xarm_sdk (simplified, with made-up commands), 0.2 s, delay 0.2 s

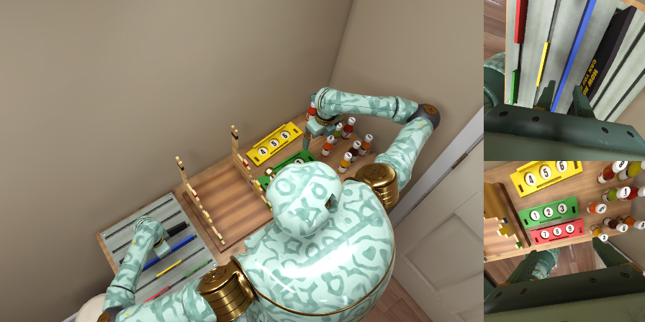R 348 -330 1031, 0 1 -100, -1 -100 -1, 104. L 376 319 847, 0 -1 -100, 100 9 0, 35. Base. Camera -114 298 2168, 41 -27 -87, -56 -83 -1
right.set_servo_cartesian([347.6, -329.8, 1031.4, -179.4, 0.1, -0.6])
right.set_gripper_position(804)
left.set_servo_cartesian([376.4, 319.0, 847.1, -179.9, 0.8, 95.2])
left.set_gripper_position(270)
base.move(0.0, 0.0, 0.0)

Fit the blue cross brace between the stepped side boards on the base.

right.set_servo_cartesian([347.7, -329.9, 1031.3, -179.4, 0.1, -0.6])
left.set_servo_cartesian([375.4, 329.7, 838.6, -180.3, 0.5, 90.2])
base.move(-0.1, -0.1, 0.0)
